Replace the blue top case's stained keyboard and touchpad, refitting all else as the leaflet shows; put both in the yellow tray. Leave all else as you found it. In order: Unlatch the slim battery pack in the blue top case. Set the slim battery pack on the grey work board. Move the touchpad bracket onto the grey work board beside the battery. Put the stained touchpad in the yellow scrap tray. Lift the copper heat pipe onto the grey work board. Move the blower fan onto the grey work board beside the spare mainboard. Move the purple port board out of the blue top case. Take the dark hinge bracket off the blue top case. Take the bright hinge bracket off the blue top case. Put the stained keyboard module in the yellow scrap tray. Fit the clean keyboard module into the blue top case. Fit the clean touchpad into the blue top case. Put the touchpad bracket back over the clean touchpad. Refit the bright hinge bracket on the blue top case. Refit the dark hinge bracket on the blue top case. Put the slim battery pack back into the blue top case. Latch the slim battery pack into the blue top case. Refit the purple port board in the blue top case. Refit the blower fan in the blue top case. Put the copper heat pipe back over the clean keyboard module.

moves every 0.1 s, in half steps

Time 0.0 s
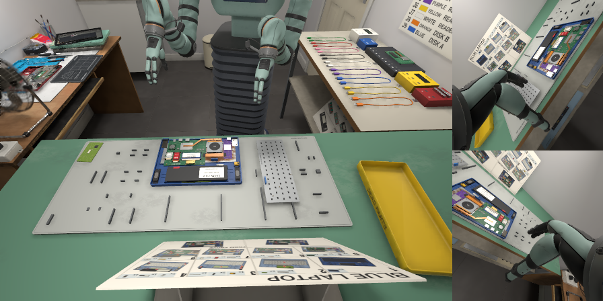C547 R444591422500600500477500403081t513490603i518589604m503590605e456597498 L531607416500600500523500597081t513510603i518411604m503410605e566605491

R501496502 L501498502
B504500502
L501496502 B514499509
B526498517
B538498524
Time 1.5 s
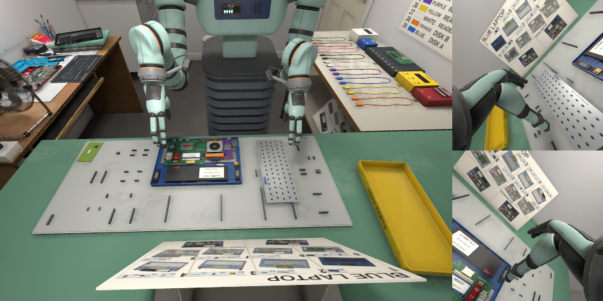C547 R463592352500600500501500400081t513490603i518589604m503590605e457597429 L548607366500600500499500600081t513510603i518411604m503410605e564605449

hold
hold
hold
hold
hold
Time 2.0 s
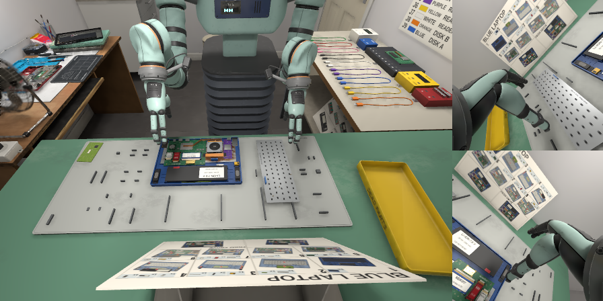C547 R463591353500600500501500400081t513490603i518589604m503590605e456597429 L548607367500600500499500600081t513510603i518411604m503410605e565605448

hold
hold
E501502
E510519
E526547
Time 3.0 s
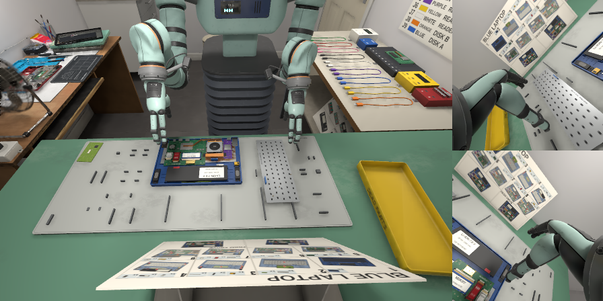C547 R463591353500600500501500400081t513490603i518589604m503590605e456597429 L548607367500600500499500600081t513510603i518411604m503410605e565605448

hold
hold
hold
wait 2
R500498502 L500500502
R500508502e468510495 L500510502e530512489
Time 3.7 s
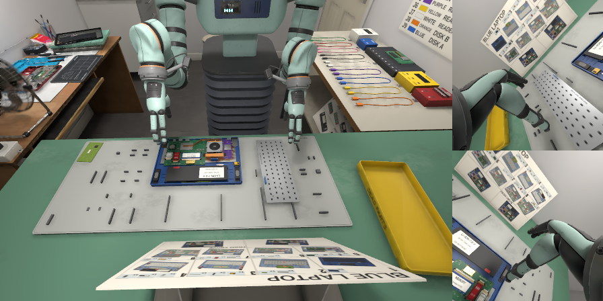C547 R463591353500600500501500400081t513490603i518589604m503590605e456597429 L548607367500600500499500600081t513510603i518411604m503410605e565605448

R500526500e440524493 L502524502e556528479
R500542500e436536491 L502540500e562540475
R502550500e460544495 L500550500e564542475
R500550502502500498500e486548498 L500550500e558538475
R500542504e494546494 L502540502502500502500e548534477
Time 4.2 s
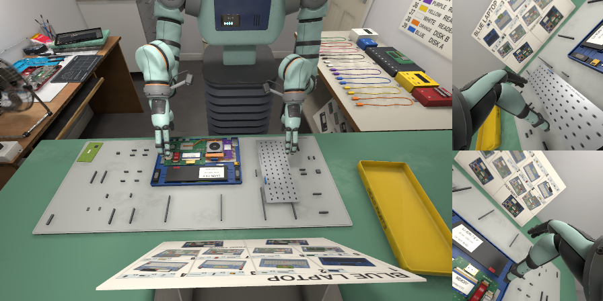C547 R462604352500600501501501400081t513490603i518589604m503590605e444607428 L548619367501600500499500600081t513510603i518411604m503410605e582615443

R502536504e480540492 L502536504e546532475
R502534502e478540490 L500536502e540532475
R500528502498500500500e492542488 L500530502e520538482
R498516502e506540484 L500516502498500500500e496542486
R500502502 L500502502
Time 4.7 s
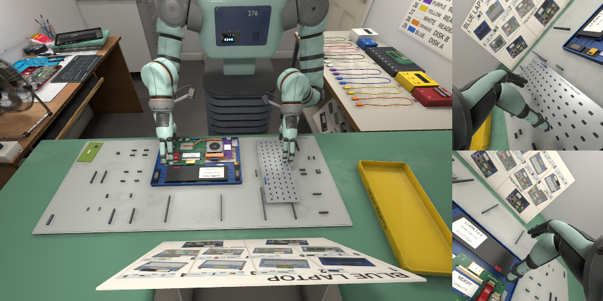C547 R463613353500600500501500400081t513490603i518589604m503590605e442619425 L548629367500600500499500600081t513510603i518411604m503410605e588625437

hold
L500494504
R500498506
hold
R506502500 L496500502500502500500t500497501i500503501m500504500
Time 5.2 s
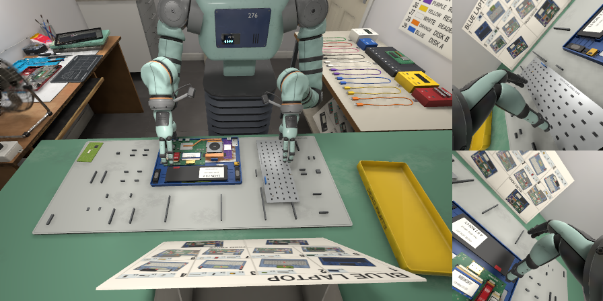C547 R463612353500600500501500400081t513490603i518589604m503590605e443619425 L548628367500600500499500600081t513510603i518411604m503410605e588625437

R520510500 L484498508498508500500t500491501i500509501m500509500
R540520503 L470494517494516500500t500488501i500511501m500512500
R564534507 L458492525492524500500t500488500i500512500m500512500
R580542507e506504504 L449492529490534502500t500489500i500510500m500512500
R580542505500498500500e498498496 L445494529488542504500t500496500i500501500m500503500
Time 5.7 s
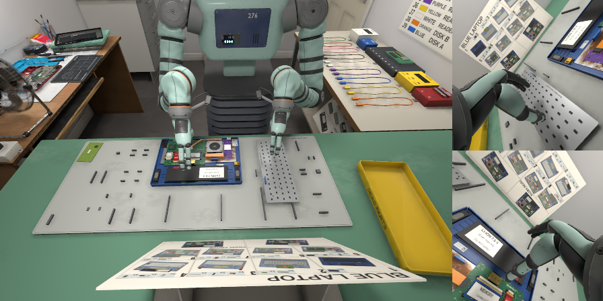C547 R476620353500600500500500400081t513490603i518589604m503590605e446621426 L539627372499600494518506598057t513496605i518426606m503426605e590625438

R566536505502498500500e508498496 L443492529488546504500t500488500i500507500m500505500
R550526505 L446492527488546506500t500497500i500502500
R532516505 L448492527488546508500t500497500i500503500m500505500
R514506502 L449492529490548508500t500495500i500503500
L447492529490548510500t501481497i500512499m500506499
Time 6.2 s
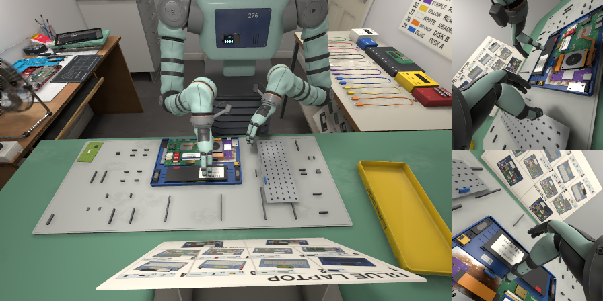C547 R488627354500600501501501400081t513490603i518589604m503590605e448621426 L524626379490598485557518580044t513488605i518431606m503432605e598622436

R500498502 L448494527490546512500t500501500i500502500m500501500
L448494525492542510500m500499500
L450492525494536510500i500495500
L456492523496530508500
L464494519496522506500
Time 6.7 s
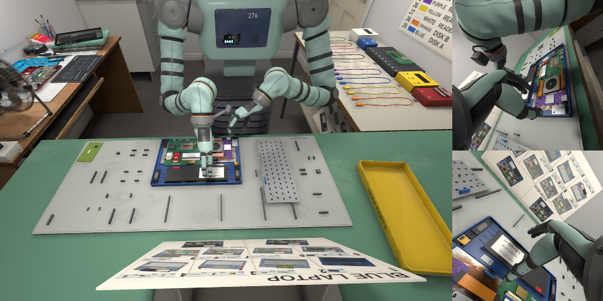C547 R488627354500600501501501400081t513490603i518589604m503590605e448621426 L511624385477596483579528555043t513488605i518433605m503433605e599620431

L474496514498512504500
L488496508500506502500
L496496502500502502500
hold
hold
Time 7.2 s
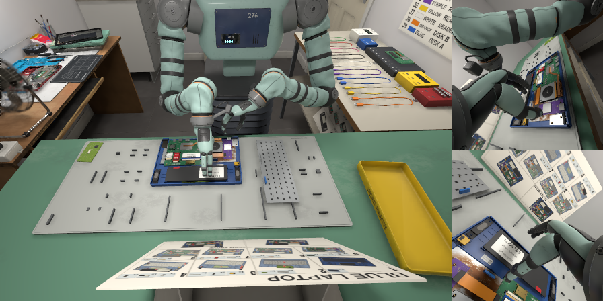C547 R488627354500600501501501400081t513490603i518589604m503590605e448621426 L506624387474595484582531548044t513489605i518432605m503432605e598620431

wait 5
R500494502 L500496504
L500494504
hold
hold
R498512500t500501500i500499500m500499500 L498512500
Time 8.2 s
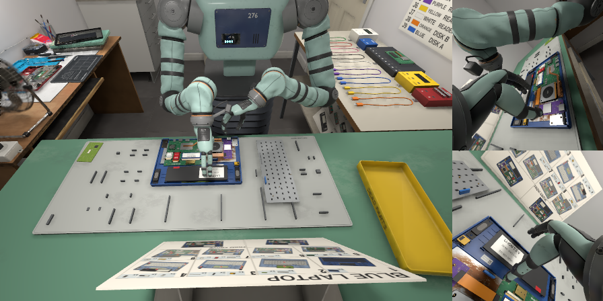C547 R488627354500600501501501400081t513490603i518589604m503590605e448621426 L506624387474595484582531548044t513489605i518432605m503432605e598620430

R494530496t500504501i500498501 L494530496
R492542494500498500500t500516504i500490503m500494501 L490542494500498500500
R492546492t500501501i500498501m500497500 L490546494
R494540496 L494540498500498500500
R498528500 L498528500
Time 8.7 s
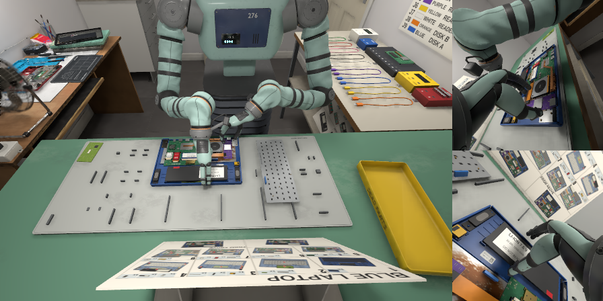C547 R486638352500600502502502400077t513496605i518584606m503586605e443622429 L504635386474595484581531549044t513489605i518432605m503432605e597622435

R500518502 L500518502
R500512502 L500512502
hold
hold
hold
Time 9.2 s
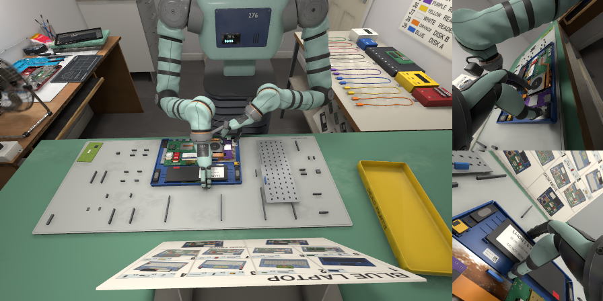C547 R486641352500600502502502400081t513492604i518586605m503586605e443622429 L504637386474595484581531549043t512488605i518432605m503432605e597622436

Rt500507501i500497500m500495500
hold
Ri500497500m500495500
Ri500497500m500495500 Lt500502500
Rt500507501i500496500m500499500
Ri500501500
Rt500508501m500501500
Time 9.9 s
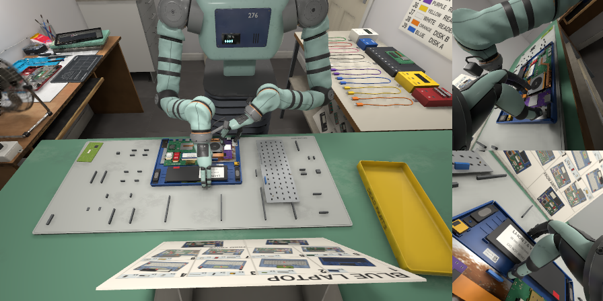C547 R486641352500600502502502400076t512493604i518582606m503581605e443622429 L504637386474595484581530549043t512488604i518432605m503432605e597622436

hold
Rt500509501 Lt501502500
Rt500505501i500501500
Rt501515502i500493501m500496500 Lt501503500
Rt501527501i499485501m500491500
R500502500t502537499i499480501m500488500
Ri499482501
Rt502531496i500481499m500489499
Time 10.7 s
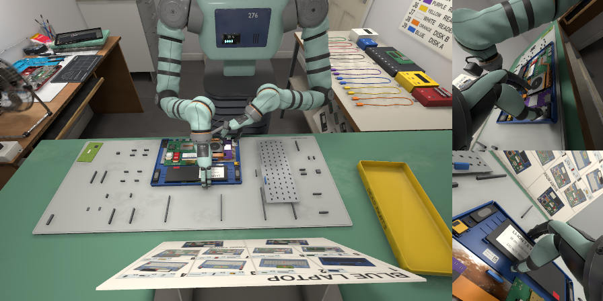C547 R486641352500600502502502400063t513503605i517578606m503579605e443622429 L504637386474595484581530549044t513489604i518432605m503432605e597622436

Rt502530496
hold
hold
hold
R500498502500498500500
R500496502502498500500 Lt500503501
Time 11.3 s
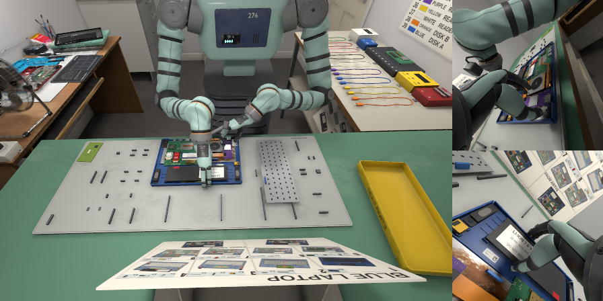C547 R486641352500600503503503400063t513503605i518578606m503579605e443622429 L504637386474595484581530549044t513489604i518432605m503432605e597623436

R500494502502500500500
R500494500504500500500
Ri499480500 L500504502
Rt501529496
R500494502
hold
Ri500480500
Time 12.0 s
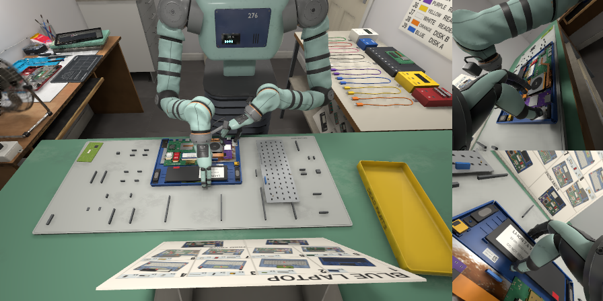C547 R486641352500600504503504400062t513504605i518579606m503579605e443622429 L504637386474595484581530549044t513489605i518432605m503432605e597622436

hold
hold
Rt500529496
hold
hold
Lt501504500
hold
hold
hold
R500494500502500500500 Lt500504500
R500494500504500500500
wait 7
Rt500522499i500485501m500492500
Rt500507500i500495500m500497500
Rt500499500i500501500m500501500 Lt501504500
Rt500499500i500501500m500501500
Rt500499500i500502500m500502500
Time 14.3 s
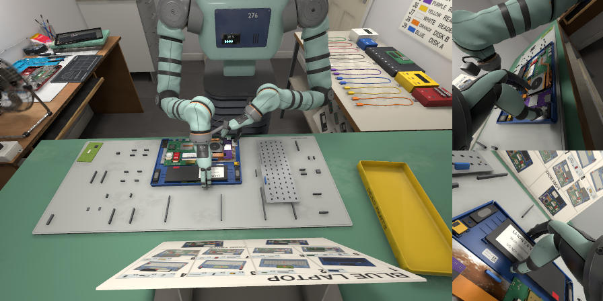C547 R486641352500600506503506400067t513501605i518580606m503580605e444621428 L504637386474595484581530549044t513489604i518432605m503432605e597623436

Rt500499500i500502500m500502500
Rt500494500i500505500m500505500
Rt500494500i500504500m500503500
Ri500501500
hold
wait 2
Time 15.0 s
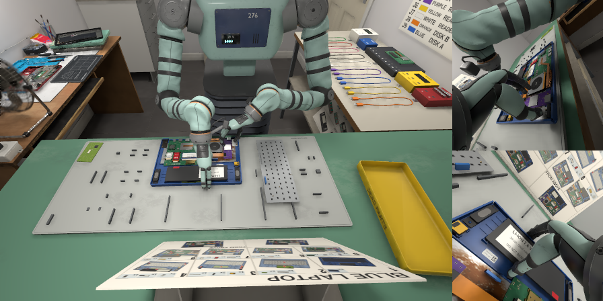C547 R486640352500600506503506400077t513495605i518584606m503584605e444621428 L504637386474595484581530549044t513489604i518432605m503432605e597622436

R500496502 L500502502
R500488502 L500492502
R500480502 L500484502
R500474502e502494488 L500484502t500501500
R500472502 L500492502t499498500
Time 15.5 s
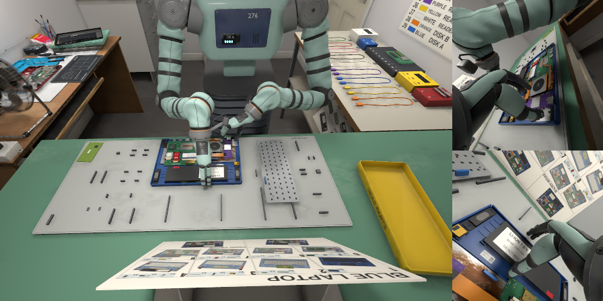C547 R486636352500600506503506400077t513495605i518584606m503584605e444621427 L504635386474595484581531549047t513492604i518432605m503432605e597622435

R500482502 Lt499497500
hold
hold
R488496500498492500500t500502500i500498500m500497500 Lt500499500
R474494500496482500500t500507500i500492500m500491500 L500498498
